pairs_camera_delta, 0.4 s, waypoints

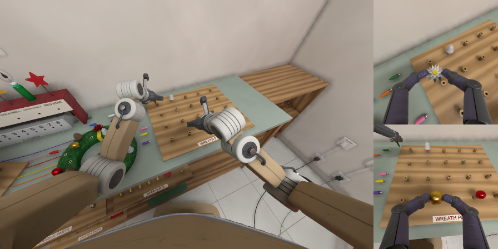R 48 -15 540, -21 -6 97, 95 -24 19, 24, tips 0 -19 145, 0 21 146. L -169 -134 650, 7 -9 99, 99 9 -7, 28, tips 0 21 145, 0 -23 146. Base. Head 0 50. Camera 541, 0 -64 -77

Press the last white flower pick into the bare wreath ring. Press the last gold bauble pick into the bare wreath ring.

R: position x=+0 y=-1 z=+1 rotation rx=+0.1 ry=-0.1 rz=+0.2 grip=-16 thumb thumb_x=+0 thumb_y=+14 thumb_z=-6 index index_x=+0 index_y=-23 index_z=-9 | L: position x=+0 y=+0 z=+1 rotation rx=-0.1 ry=+0.1 rz=+0.0 grip=-15 thumb thumb_x=+0 thumb_y=-32 thumb_z=-17 index index_x=+0 index_y=+47 index_z=-28 | base forward=-66 left=+72 turn_left=+11.0 | head pan=+0.5 tilt=-0.2
